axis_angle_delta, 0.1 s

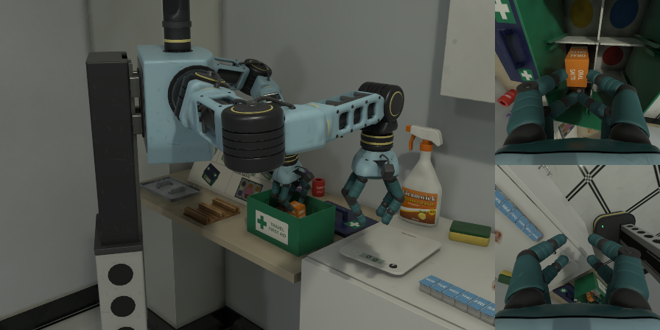R 375 -371 252, 0 0 -100, -99 17 0, 29, tips 19 -23 131, 19 23 131, -19 23 131, -19 -23 131. L 365 102 94, 15 18 -97, -88 -43 -21, 22, tips 19 18 130, 19 -20 131, -19 -5 125, -19 5 125. Base. Camera -83 -1276 669, 22 93 -31, 97 -23 0

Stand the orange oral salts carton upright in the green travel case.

right position: 0.0 0.0 0.0; rotation: -0.83 0.55 -0.04 0.1; gripper: 2.9; index: 0.0 0.0 0.0; middle: 0.0 0.0 0.0; ring: 0.0 0.0 0.0
left position: 0.1 0.0 -1.4; rotation: -0.79 -0.57 -0.24 0.4; gripper: 0.8; thumb: 0.0 -3.0 -1.5; index: 0.0 4.5 -3.2; middle: 0.0 2.5 -1.9; ring: 0.0 -2.6 -1.9
base: 0.0 0.0 0.0
